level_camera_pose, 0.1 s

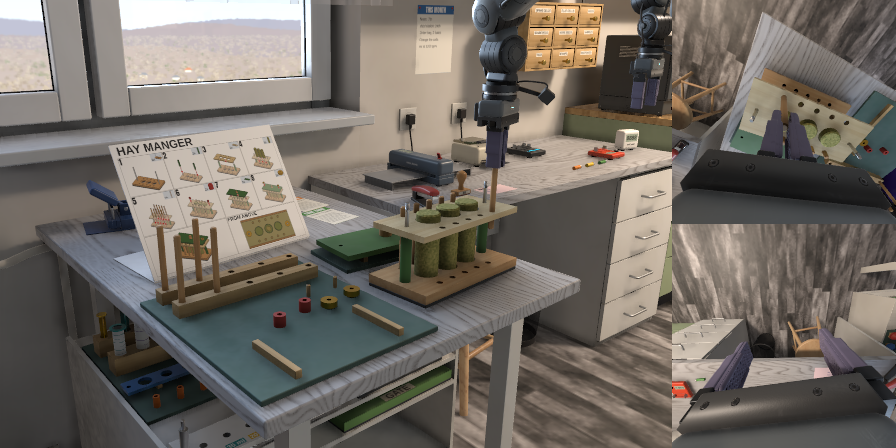R 874 211 1799, 0 100 0, -70 0 -71, 94. L 320 260 1235, 0 100 0, -59 0 -81, 11. Base. Camera 1253, 0 30 95, 100 0 0
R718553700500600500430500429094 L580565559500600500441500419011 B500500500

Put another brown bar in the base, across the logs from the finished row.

L580574559500600500441500419000
